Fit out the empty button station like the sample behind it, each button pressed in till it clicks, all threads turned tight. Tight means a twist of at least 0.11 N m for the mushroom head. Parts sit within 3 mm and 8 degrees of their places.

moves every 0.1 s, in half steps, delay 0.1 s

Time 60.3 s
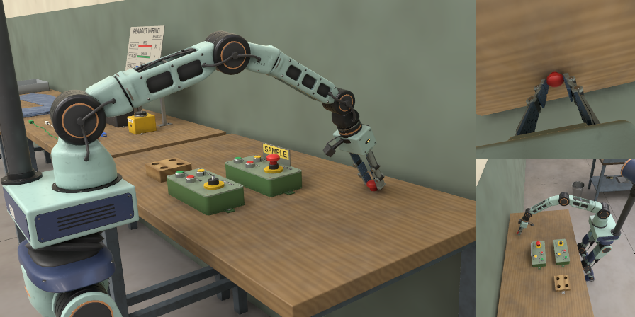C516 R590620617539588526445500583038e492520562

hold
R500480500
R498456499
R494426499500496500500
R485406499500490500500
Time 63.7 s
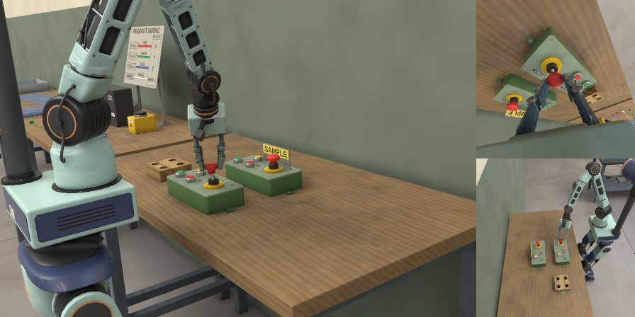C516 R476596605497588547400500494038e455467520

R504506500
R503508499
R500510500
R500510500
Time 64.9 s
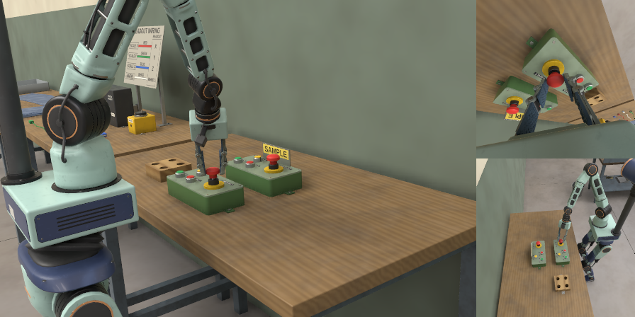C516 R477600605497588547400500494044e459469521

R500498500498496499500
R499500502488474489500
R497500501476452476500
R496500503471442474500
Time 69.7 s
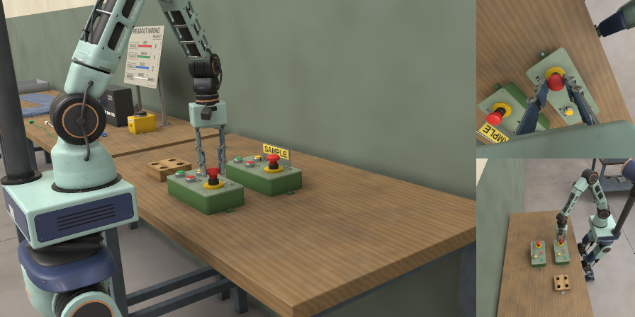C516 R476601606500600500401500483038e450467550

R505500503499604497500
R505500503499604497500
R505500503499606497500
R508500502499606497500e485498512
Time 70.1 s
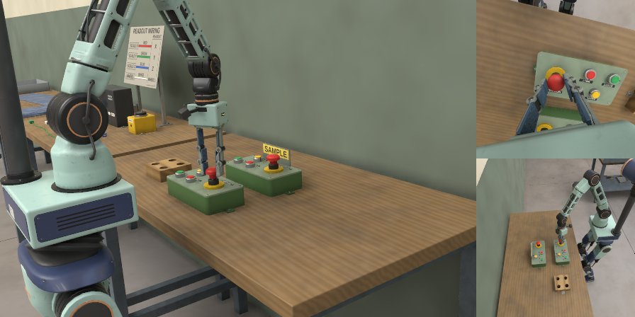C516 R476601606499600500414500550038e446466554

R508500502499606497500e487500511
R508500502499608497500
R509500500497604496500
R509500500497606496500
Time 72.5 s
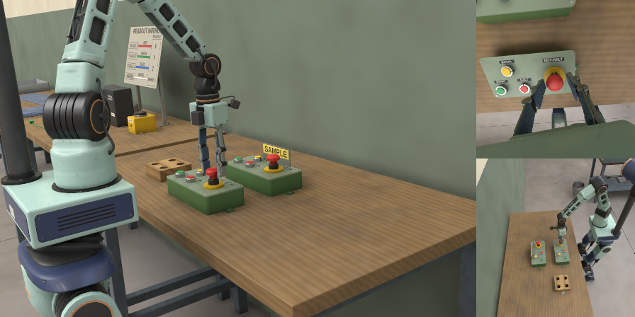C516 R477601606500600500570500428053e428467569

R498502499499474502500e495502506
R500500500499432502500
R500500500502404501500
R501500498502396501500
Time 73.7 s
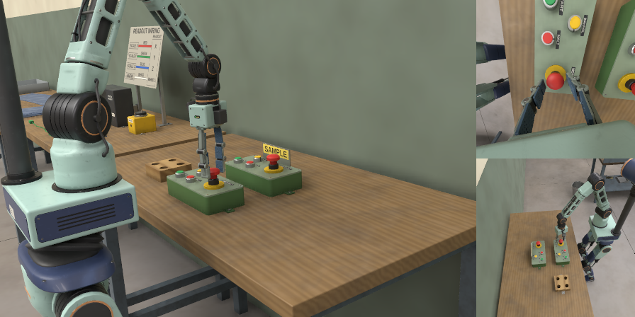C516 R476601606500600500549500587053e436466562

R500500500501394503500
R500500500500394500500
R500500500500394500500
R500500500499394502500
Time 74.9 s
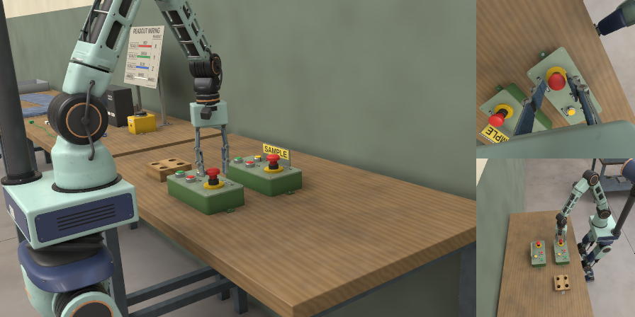C516 R477601606500600500406500466053e449467553

R500500500500396500500
R500500500499394502500
R500500500499394502500
R502500501502394501500
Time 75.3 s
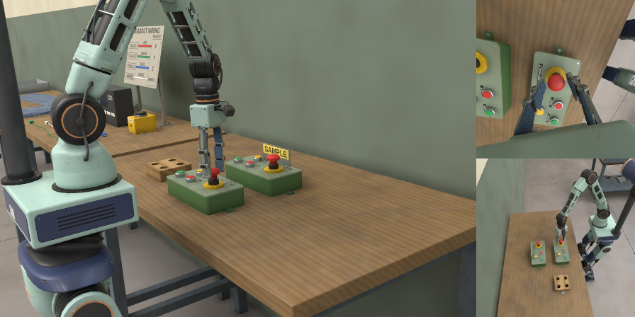C516 R476601606500600500459500409053e453468549

R500502500502394501500
R500500500499394502500
R500500500499394502500e541520474
R500500500500396500500
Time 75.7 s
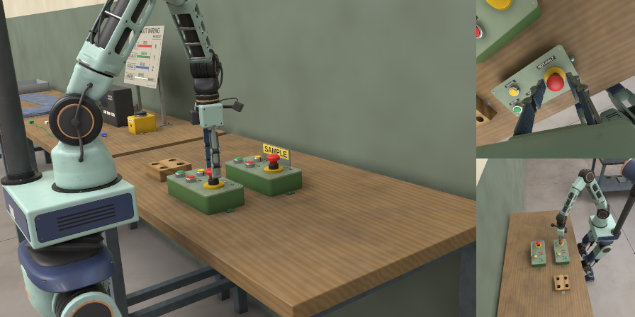C516 R477601606500600500529500404053e459471544

R500500500502418501500
R499500502500462500500
R500500500500492500500
hold
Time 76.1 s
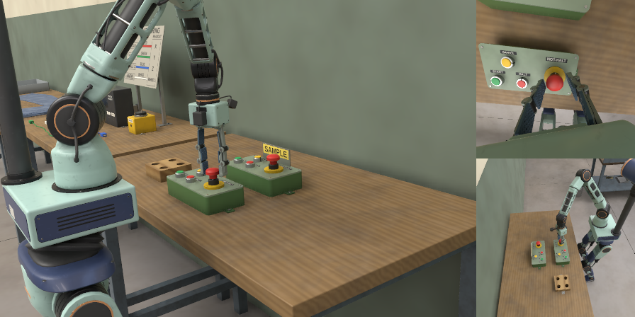C516 R477601606500600500582500443053e465474540

R500500500500502500480
hold
hold
hold
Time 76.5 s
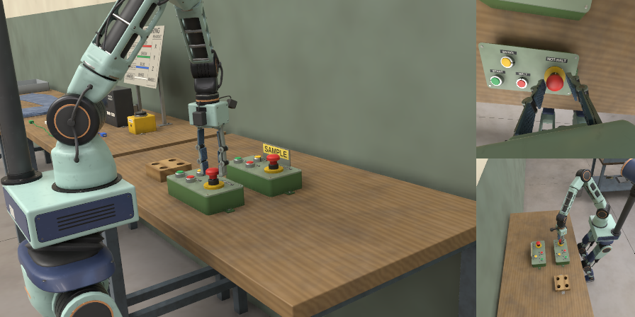C516 R477601606500600500582500443048e465474540

R504500497500500500500
hold
R504500497500500500494
hold
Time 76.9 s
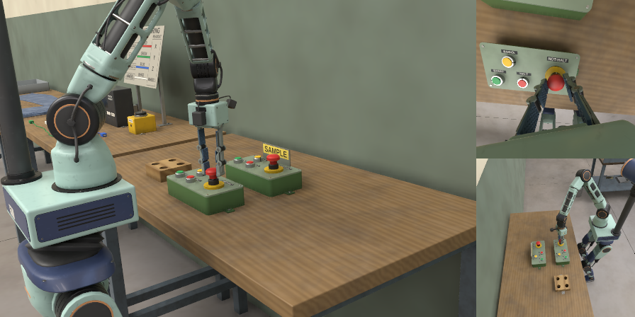C516 R476601607500600500582500443038e465474540

hold
R504500497500548500500
R504500497500594500500
R504500497500610500500
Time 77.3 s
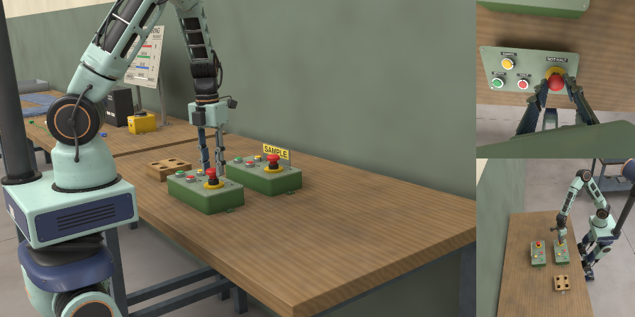C516 R476601606500600500574500432038e464473541

R502500496500612500500
R501500498499610497500
R501500498499612497500
R503500499500610500500
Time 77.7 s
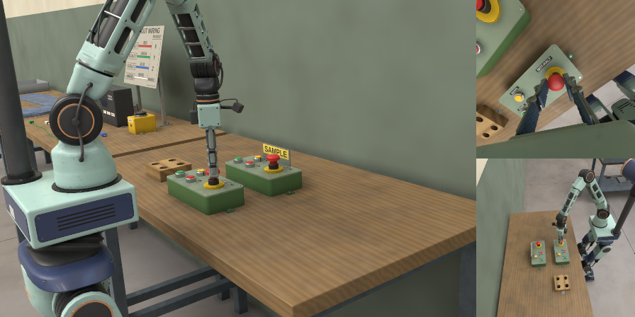C516 R476601606500600500500500400038e457470546

R502500501498608499500
R502500501499610497500
R502500501499608497500
R504500502499608497500
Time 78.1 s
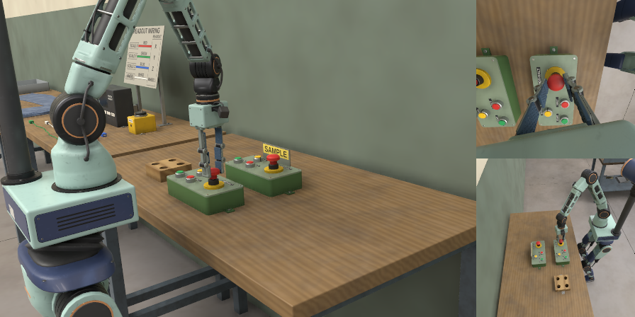C516 R476601606499600500425500434038e451468550

R504500502499610497500
R504500502499610497500
R505500503499608497500
R505500503499608497500
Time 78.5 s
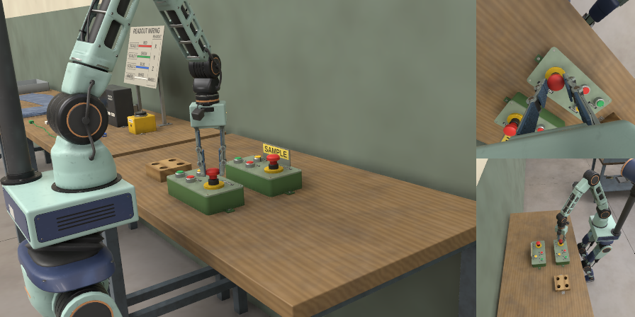C516 R476601606499600500401499511038e446467554

R505500503499610497500
R507500504499612497500
R508500502497610496500
R508500502497608496500
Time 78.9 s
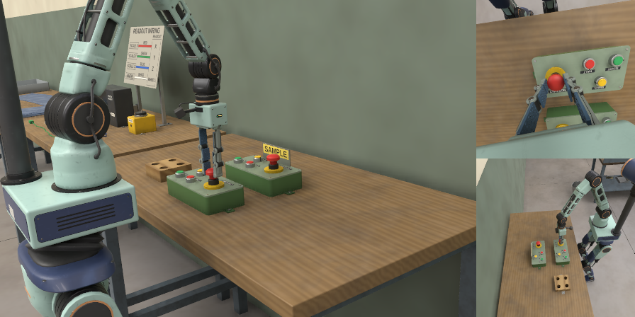C516 R476601606499600501442499581038e442466558

R509500500497608496500
R509500500497610496500
R509500500496610498500
R510500498496610498500
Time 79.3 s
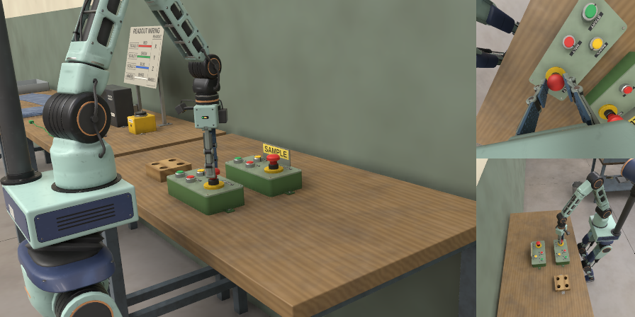C516 R476601606499600501510499599038e438466561

R508500497495610497500
R508500497495610497500
R508500497496610498500
R508500497496610498500
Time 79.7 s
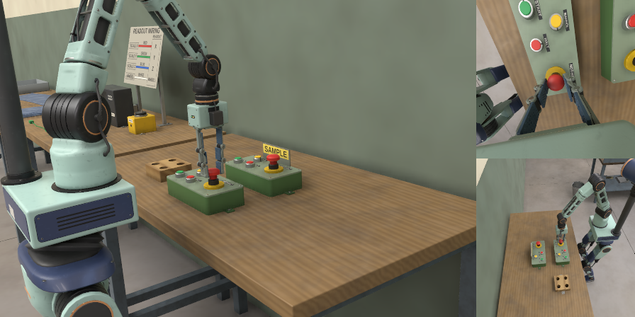C516 R476601607500600501581500559038e434466564

R506500497496610500500
R506500497498608499500
R506500497498608499500
R505502496498612499500e471512530
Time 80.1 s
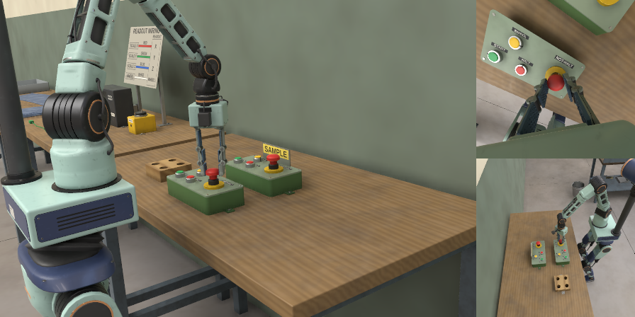C516 R476601607500600501598500480038e429467569

R505502496498602499500e454518544
R504500497498562499500
R504500497498520499500
hold
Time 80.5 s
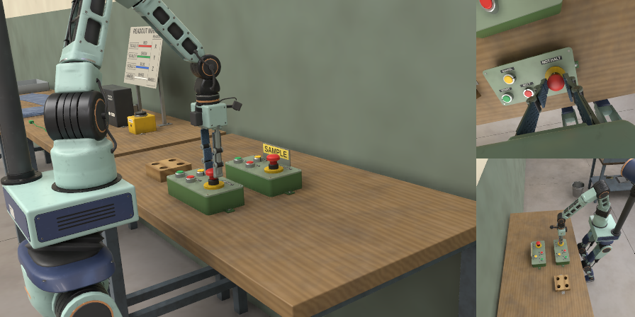C516 R476601607500600501555501416038e422470575

hold
R504500497498498499516
hold
hold
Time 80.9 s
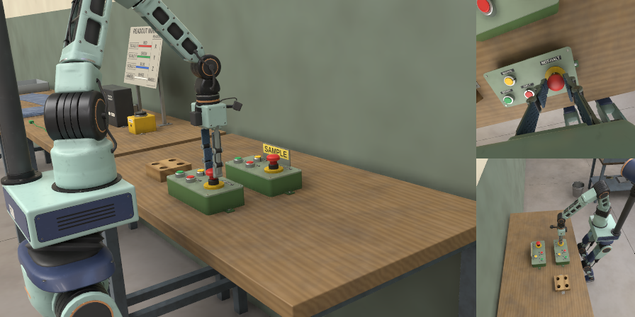C516 R477601607500600501553501415038e422470575

hold
R497500501500492500500e494504508
R498500499500454500500e495504506
R498502499499412502500
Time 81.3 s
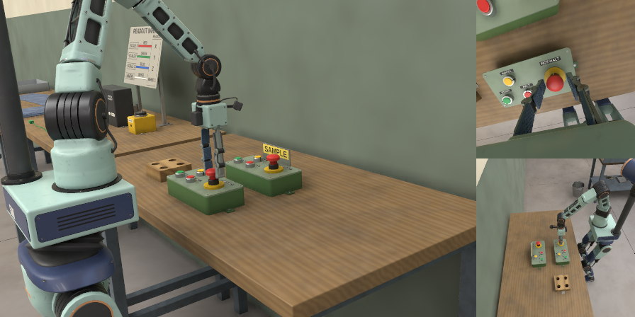C516 R477601606500600500555500417054e421470576

R500500500499394502500
R502498501502392501500
R500500500502390501500
R500500500502390501500
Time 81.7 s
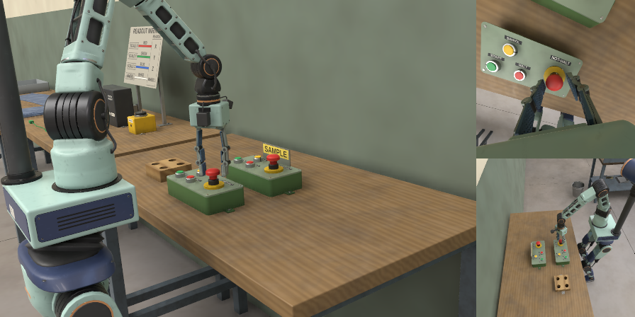C516 R477601606500600500597500475054e425469573

R500500500500392500500
R500500500500390500500
R500500500501392503500
R500500500501392503500
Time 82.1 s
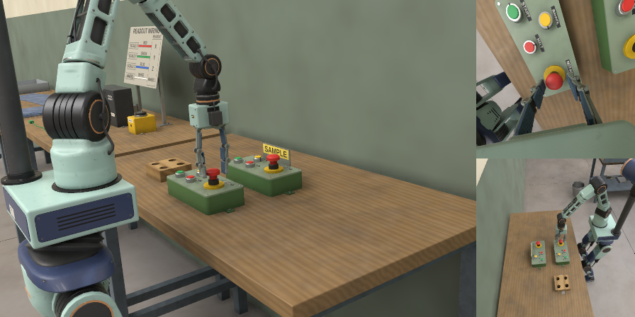C516 R477601606501600500583500556054e430467568

R500500500500392500500
R498500499500392500500
R500500500499390502500
R500500500501390503500
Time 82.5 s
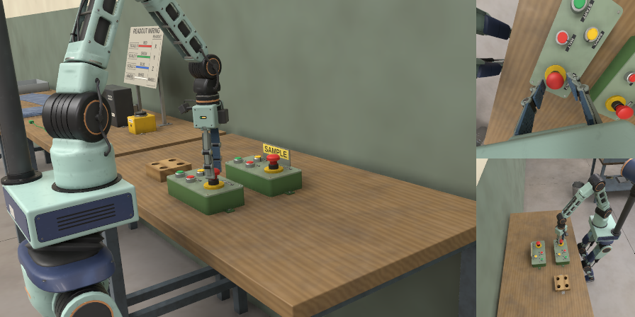C516 R477601606500600500515500599054e434466564

R500500500501392503500
R501500498500394500500
R500500500500390500500
R500500500501390503500
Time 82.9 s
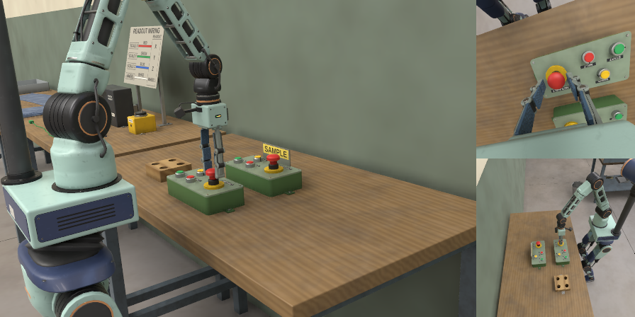C516 R477601606500600500437500578054e439466561

R500500500501390503500
R500500500500392500500
R498500499500390500500
R500500500499390502500
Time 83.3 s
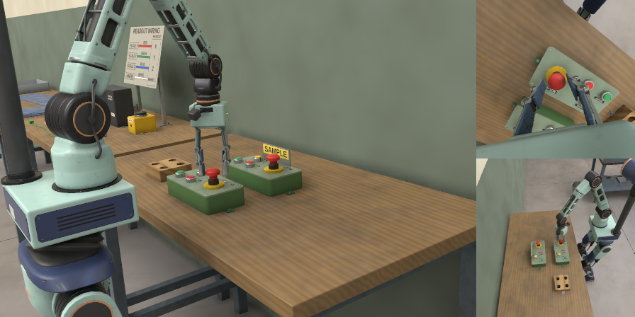C516 R477601606500600500400500506054e443466557

R500500500499394502500
R500500500502392501500
R500500500502392501500
R500500500500392500500
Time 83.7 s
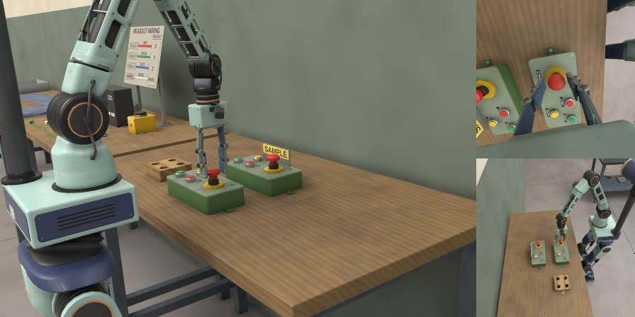C516 R477601606500600500429500430054e447467554

R500500500499392502500
R500500500499390502500
R500500500502390501500
R500500500502398501500
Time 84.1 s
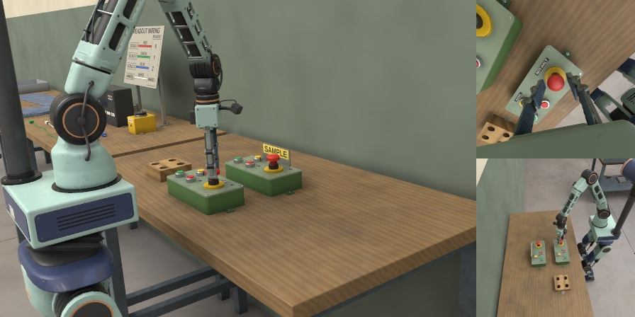C516 R476601606500600500493500400054e452468550

R500502500500436500500
hold
R500500500
R500498500500502500479
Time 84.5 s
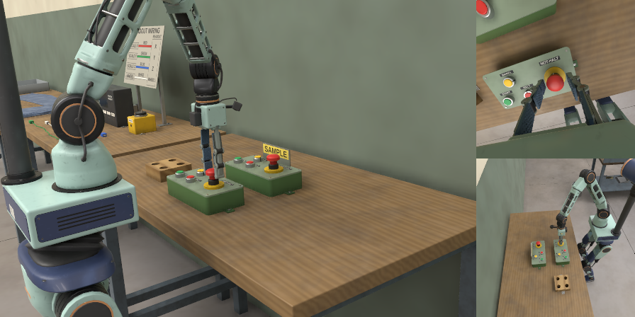C516 R477602606500600500551500414054e455469548

hold
R500500500
hold
hold
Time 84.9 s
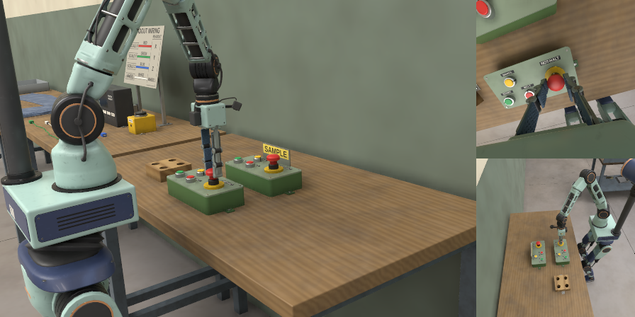C516 R476601606500600500550500414038e455469548

hold
R501500498500500500494
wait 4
R502500496500546500500
R502500496500592500500
R501500498500608500500
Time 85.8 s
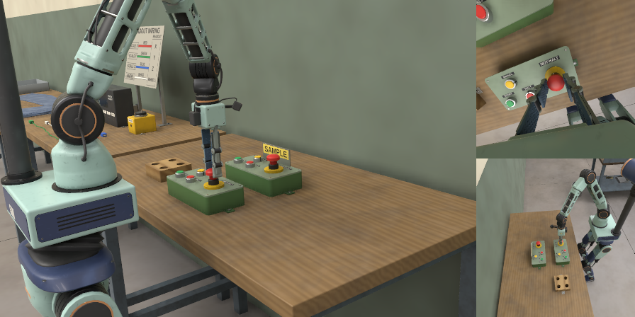C516 R476601606500600500538500408038e454469548

R501500498500610500500
R501500498498610499500
R500500500499610497500
R500500500499608497500
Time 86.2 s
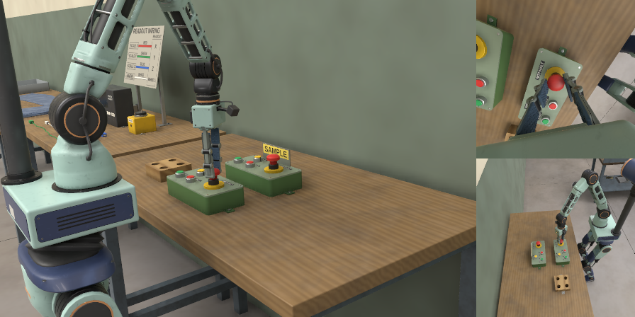C516 R476601606499600500457500410038e450467552

R502500501499608497500
R502500501499608497500
R504500502499608497500
R504500502499608497500
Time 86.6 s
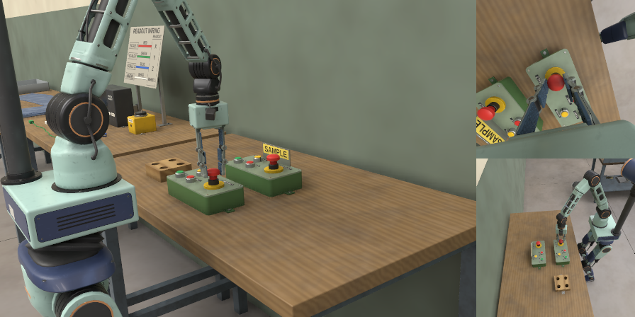C516 R476601606499600500404499471038e445467556

R504500502499610497500
R505500503499610497500
R505500503499608497500
R505500503497610496500
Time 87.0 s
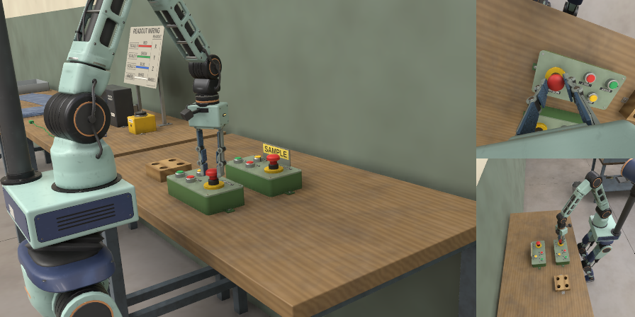C516 R476601606499600500414499551038e441466559

R508500502497610496500
R508500502497608496500
R509500500497610496500
R509500500497610496500
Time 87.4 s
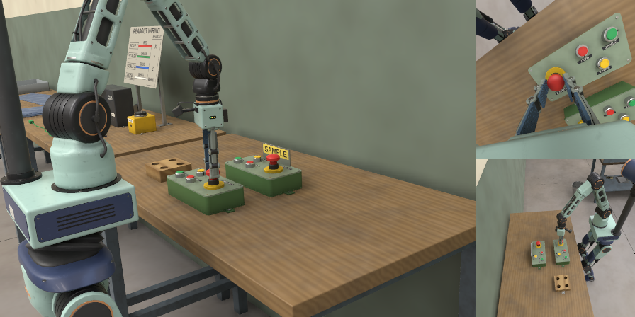C516 R476601606499600501479499598038e437466562

R509500500495608497500
R508500497495608497500
R508500497496608498500
R508500497496610498500
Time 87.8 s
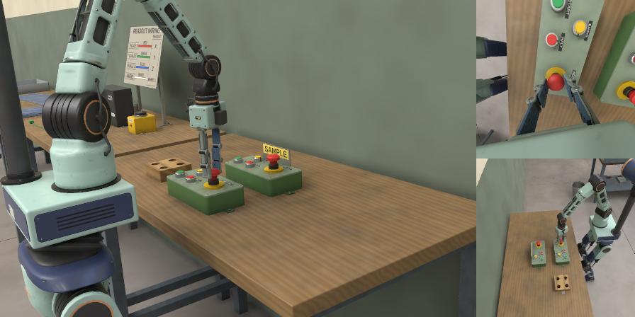C516 R476602607499600501559499581038e433467566

R508500497496610498500
R507500495496608498500
R507500495496608500500
R506500497496610500500
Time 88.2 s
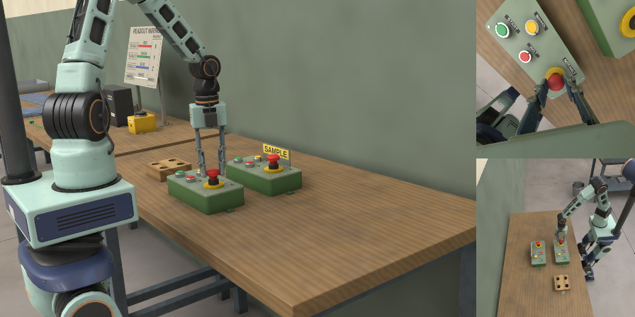C516 R476602607500600501599500511038e428468570

R505500496498608499500
R505500496498610499500e468514531
R504502497498606499504e454524546
R506500501499570497500
